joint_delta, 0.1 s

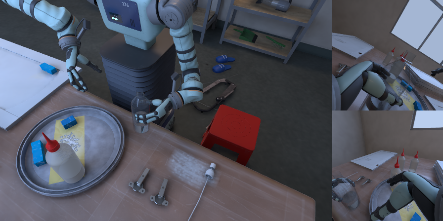R joints 107 41 -86 114 -143 52 -69, 460 124 242, -15 65 -75, 98 17 -6, 80, tips 13 -7 104, 18 84 106, 3 86 106. L joints 1 16 31 124 100 -75 56, 437 297 165, 34 -91 -23, -94 -35 0, 55, tips 12 -1 106, 18 -68 105, 3 -70 105. Torso joints 194. Camera 791 563 679, -59 -27 -76, -47 88 5

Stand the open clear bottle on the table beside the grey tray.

R348462545470347409585501t500500501i500501500 L486472470471528496422485t502480501i500517497m500508499
